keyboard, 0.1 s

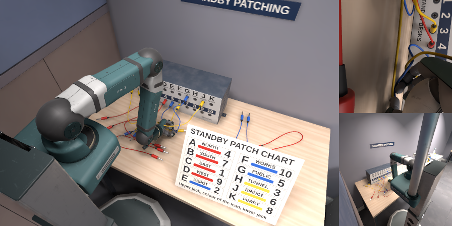R -15 961 699, 74 67 9, -9 -4 100, 0, tips 17 39 106, 18 64 106, 6 43 74. Base. Camera 963, -3 76 65, 100 5 0

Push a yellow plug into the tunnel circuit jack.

> x1 thumb 0 1 0 index 0 -1 -1
